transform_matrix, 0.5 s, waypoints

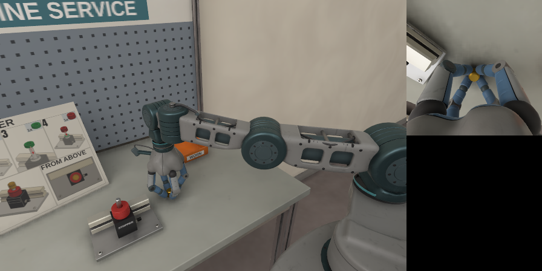R 536 191 18, -1 0 -100, -6 -100 0, 17, tips 0 -18 156, 18 0 156, 0 19 157, -19 0 156. Base. Camera -12 397 515, 75 -46 -47, -54 -84 -4
matrix: 0.998 -0.058 -0.007 0.536 -0.058 -0.998 -0.001 0.191 -0.007 0.002 -1.000 0.018; gripper: 0.017; thumb: 0.000 -0.018 0.156; index: 0.018 0.000 0.156; middle: 0.000 0.019 0.157; ring: -0.019 0.000 0.156
base: 0.000 0.000 0.000

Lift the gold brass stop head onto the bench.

matrix: 0.998 -0.058 -0.007 0.536 -0.058 -0.998 -0.001 0.191 -0.007 0.001 -1.000 0.019; gripper: 0.059; thumb: 0.000 -0.039 0.156; index: 0.039 0.000 0.156; middle: 0.000 0.039 0.157; ring: -0.039 0.000 0.157
